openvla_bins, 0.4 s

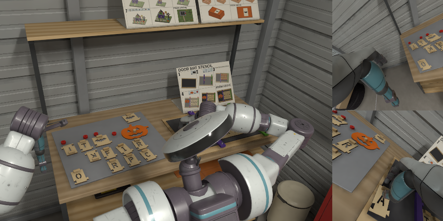R 112 145 1611, -6 85 52, -52 -47 71, 24, tips 21 36 153, 30 80 155, 6 80 155. L -470 169 1041, -6 85 52, 65 43 -62, 119, tips 21 14 152, 30 -130 154, 6 -130 154. Base. Camera 1021, 6 -85 -53

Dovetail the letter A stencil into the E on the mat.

128 134 131 128 128 128 51 128 128 128 128 128 128 128 128 128 128 128 128 128 128 128 255 128 128 128 128 128 128 128 128 128 128 128 128
